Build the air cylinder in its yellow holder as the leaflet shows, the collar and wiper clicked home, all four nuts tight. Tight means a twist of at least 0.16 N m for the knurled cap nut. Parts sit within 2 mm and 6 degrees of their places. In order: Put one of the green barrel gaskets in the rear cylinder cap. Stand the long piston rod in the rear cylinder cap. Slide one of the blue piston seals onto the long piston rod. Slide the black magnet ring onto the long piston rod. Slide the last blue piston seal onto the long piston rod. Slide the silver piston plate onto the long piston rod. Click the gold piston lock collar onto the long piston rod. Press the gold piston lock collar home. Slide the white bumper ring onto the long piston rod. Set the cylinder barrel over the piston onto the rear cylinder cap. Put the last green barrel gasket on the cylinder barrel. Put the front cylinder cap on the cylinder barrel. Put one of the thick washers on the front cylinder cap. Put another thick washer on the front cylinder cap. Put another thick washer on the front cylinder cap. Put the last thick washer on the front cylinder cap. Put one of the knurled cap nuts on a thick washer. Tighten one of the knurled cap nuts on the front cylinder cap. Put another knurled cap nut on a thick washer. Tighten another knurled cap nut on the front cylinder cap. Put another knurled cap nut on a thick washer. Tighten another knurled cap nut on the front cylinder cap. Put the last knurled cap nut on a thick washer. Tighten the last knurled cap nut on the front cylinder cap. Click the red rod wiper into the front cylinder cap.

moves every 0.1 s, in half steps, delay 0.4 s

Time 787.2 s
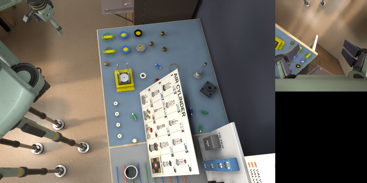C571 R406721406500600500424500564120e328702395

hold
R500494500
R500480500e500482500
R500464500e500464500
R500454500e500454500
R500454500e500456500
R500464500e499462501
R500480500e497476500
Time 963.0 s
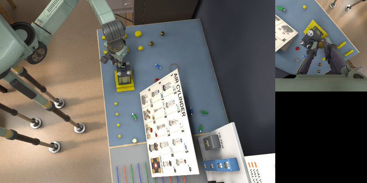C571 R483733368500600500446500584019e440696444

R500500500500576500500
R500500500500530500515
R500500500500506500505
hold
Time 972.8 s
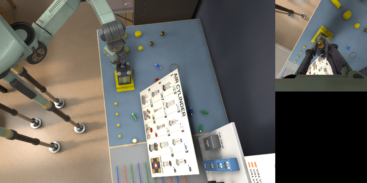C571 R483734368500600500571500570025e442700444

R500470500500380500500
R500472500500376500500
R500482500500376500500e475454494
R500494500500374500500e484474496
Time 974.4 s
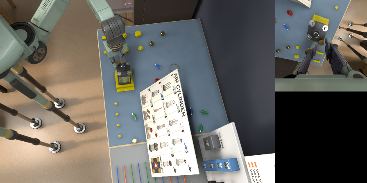C571 R483731368500600500429500430025e435685443

R500500500500498500500
R500500500500508500500
hold
hold
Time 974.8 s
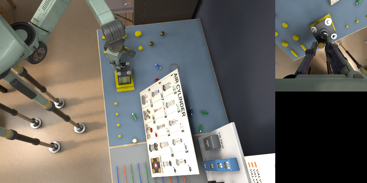C571 R483734368500600500467500406023e435686443

R500498500500550500492
R500498500500600500500
R500498500500622500500
R500498500500622500500
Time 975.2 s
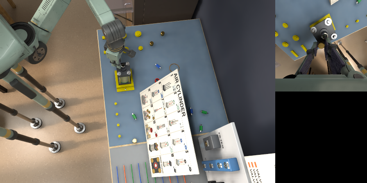C571 R483734368500600500461500408020e435686443

R500498500500624500500e513526501
R500498500499622501500e496494501
R500498500499620501500e497496500
R500498500500622500500e500500500
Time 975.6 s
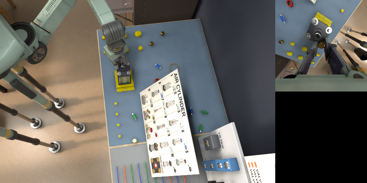C571 R483734368500600500404500471019e440696444

R500498500500624500500e501500499
R500498500500626500500e501500499
R500498500500624500500e500498500
R500498500500622500500e503504500
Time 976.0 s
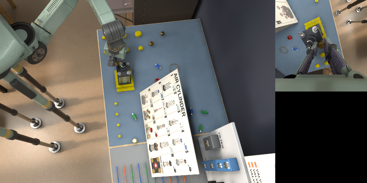C571 R483734368500600500411500545019e440697444

R500498500500622500500e500498500
R500498500499624499500e494492500
R500498500499624499500e497496500
R500498500501612499500
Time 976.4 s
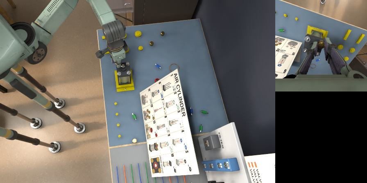C571 R483734368500600500479500598019e441697444

R501498499501572499500
R501498499500530500514
R500498500499506499505
R500498500
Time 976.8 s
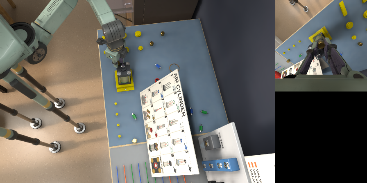C571 R483734368500600500561500579019e441698444

R500500500500498500500
R500498500500490500500
R500488500500450500500
R500478500500406500500
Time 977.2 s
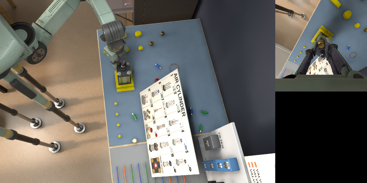C571 R483734368500600500571500570025e442700444

R500472500500382500500
R500472500500376500500
R500480500499372501500e476456493
R500492500499378501500e492486497
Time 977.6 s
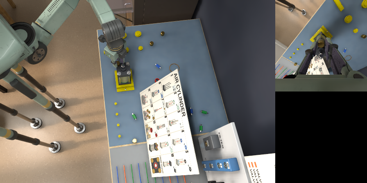C571 R483732368500600500543500590025e440694444

R501500501500376500500e497494500
R500502500500374500500e499498501
R499500499500374500500e501504501
R500500500500378500500e500502500
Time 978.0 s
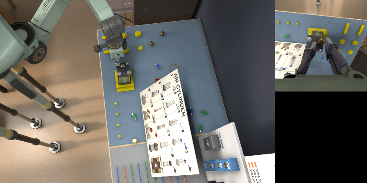C571 R483728368500600500457500590025e435685442

R501500501500376500500e497496500
R500502500500374500500e499500501
R500512500500376500500e496496501
R500524500500374500500e497502503
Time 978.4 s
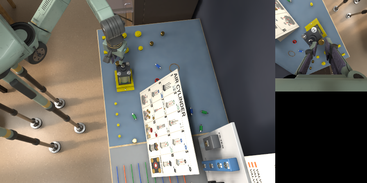C571 R483728368500600500403500523025e435685442

R499530501500376500500e501512507
R500528500500386500500e500508506
R500518500500424500500
R499506499500472500488
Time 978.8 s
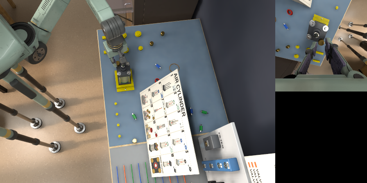C571 R483730368500600500423500437025e434685443

R499500499500500500500e504510504
R500500500500508500500e510520504
Re508516503
hold
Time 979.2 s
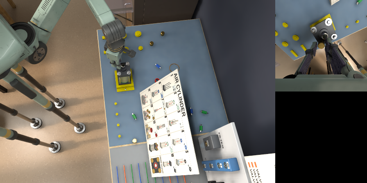C571 R483734368500600500467500406024e434685443

hold
hold
hold
R501500499500550500500
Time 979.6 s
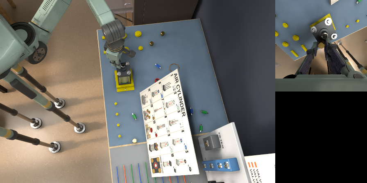C571 R483734368500600500464500407019e436688444

R501500499500600500500
R501500499497622500500
R501500499497622500500e514530503
R500500500500624500500e508516500
R500500500500626500500e501500499
R500500500500626500500e501502499
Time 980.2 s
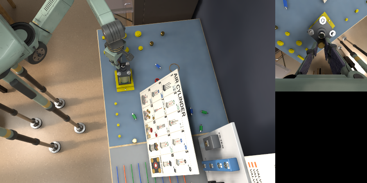C571 R483734368500600501427501432019e439695444

R500500500500622500500e503504500
R500498500500622500500e500500500
R500498500500624500500e499494499
R500498500500624500500e497496500
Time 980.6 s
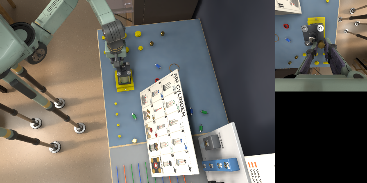C571 R483734368500600500401500514019e440696444

R500498500500624500500e497494500
R500498500500624500500e503504500
R500498500500622500500e500498500
R500498500500624500500e506510500
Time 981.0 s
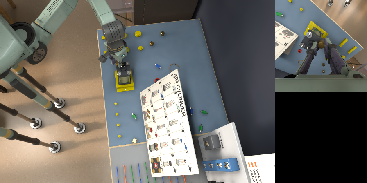C571 R483734368500600500448500585019e440696444

R500498500500614500500
R500498500500572500500
R500498500499528499515
R500498500499506499505
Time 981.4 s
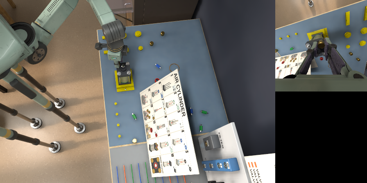C571 R483734368500600500545500589019e441697444

R500498500500500500500
hold
R500500500500492500500
R500490500500450500500
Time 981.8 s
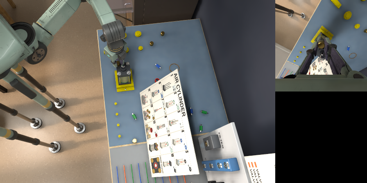C571 R483734368500600500571500570022e442701444

R500478500500404500500
R500470500500380500500e467428493
R500470500500376500500e462424490
R500480500500374500500e476454493
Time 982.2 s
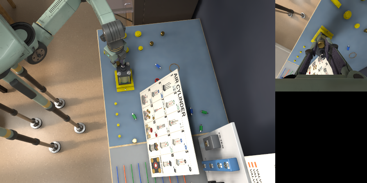C571 R483733368500600500561500579025e442699444

R500492500500376500500e490482499
R501498501500374500500e496494501
R500500500500378500500e499500501
R500500500500374500500e500504503
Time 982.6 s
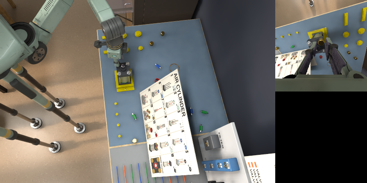C571 R483728368500600500478500598025e435686442

R500500500499378499500e497498500
R500500500499374499500e499502501
R500502500500376500500e501504501
R500514500499374501500e499500501
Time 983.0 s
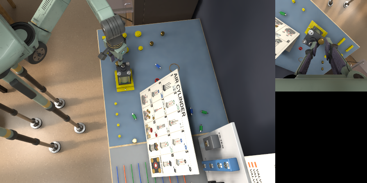C571 R483728368500600500416500554025e435685442

R500526500500374500500e499504504
R499530501500374500500e500508506
R500528500500386500500e501510504
R500518500500424500500e500504503
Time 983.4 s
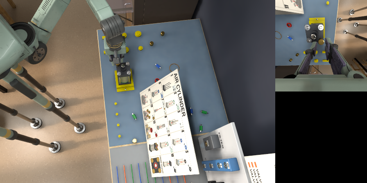C571 R483728368500600500405500467025e435685443

R500508500500472500484e500502500
R500500500500500500500
R500500500500508500500
hold
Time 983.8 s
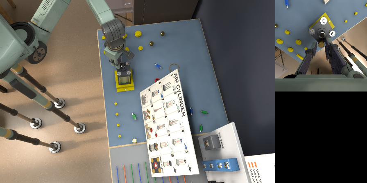C571 R483734368500600500462500407025e435687443

hold
hold
hold
R501498499500550500500
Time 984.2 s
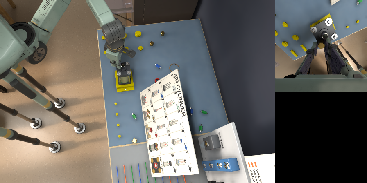C571 R483734368500600500464500407020e435687443

R501498499500600500500
R500498500500622500500
R500498500499624501500e518536504
R500498500499624501500e511520500
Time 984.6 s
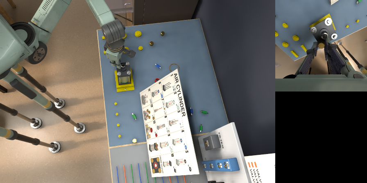C571 R483734368500600501444501417019e436689444

R500498500500622500500e501504501
R500498500500622500500e503506500
R500498500500626500500e500500500
R500498500500626500500e500500500
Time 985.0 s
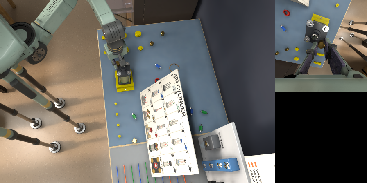C571 R483734368500600500402500481019e440696444

R500498500500624500500e500500500
R500500500500624500500e497494500
R500500500500622500500e500498500
R500500500500622500500e500500500
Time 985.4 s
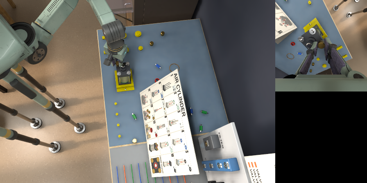C571 R483734368500600500423500564020e440697444

R500500500500622500500e499496499
R500500500500626500500e503506500
R500500500500616500500
R500500500500576500500
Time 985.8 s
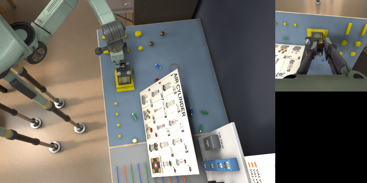C571 R483734368500600500500500600020e440696444

R500500500500530500500
hold
hold
R500500500500500500514
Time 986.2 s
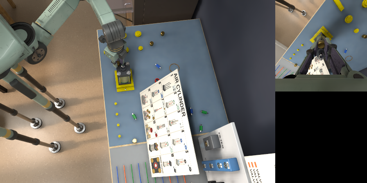C571 R483734368500600500569500572020e442700444

R500500500500500500506
hold
hold
hold
